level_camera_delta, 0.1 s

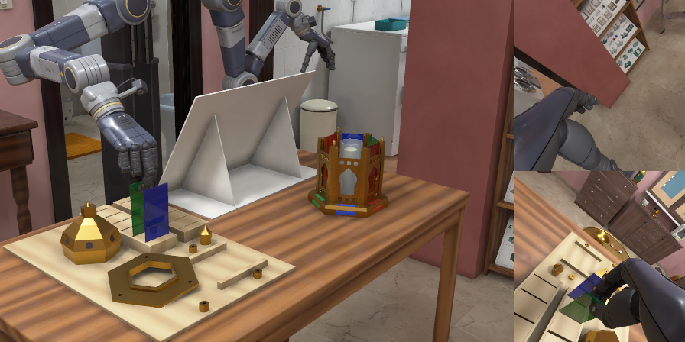R -212 421 1134, 8 99 -8, 74 -11 -66, 0, tips 15 39 124, 23 52 125, 6 52 125, -10 40 64, -21 40 58. L 213 382 2180, 0 100 0, -88 0 -47, 96, tips 15 12 123, 21 -106 124, 4 -106 125, -13 -107 122, -28 -104 102. Base. Camera 553, 0 33 94, 100 -1 0

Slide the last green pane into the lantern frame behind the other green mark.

R500498500t502516494i498492497m500492496r500500497l501500498 L500500500500500500500
